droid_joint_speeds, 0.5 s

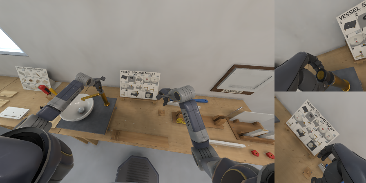R joints 29 29 -46 107 18 -89 11, 499 -116 1154, 0 0 -100, 96 28 0, 54, tips 15 12 124, 24 82 125, 7 81 125, -10 40 66, -22 39 59. L joints 63 61 -81 78 40 -59 36, 591 395 1109, 2 -2 -100, -95 -32 -1, 29, tips 15 -24 124, 24 -69 125, 6 -68 125, -10 -43 56, -22 -42 51. Torso joints 821. Base. Camera 111 11 1679, 65 8 -76, 13 -99 0

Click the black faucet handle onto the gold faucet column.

[0.00, 0.00, 0.00, 0.00, 0.00, 0.00, 0.00, 0.44, 0.000, 0.000, 0.000, 0.000, 0.000, 0.000, 0.000, 0.000, 0.000, 0.000, 0.000, 0.000, 0.000, 0.000, 0.000, 0.00, -0.02, -0.06, -0.03, -0.02, 0.07, 0.02, 0.85, 0.000, 0.000, 0.000, 0.000, 0.000, 0.000, 0.000, 0.000, 0.000, 0.000, 0.000, 0.000, 0.000, 0.000, 0.000, -0.001, 0.000, 0.000, 0.000]
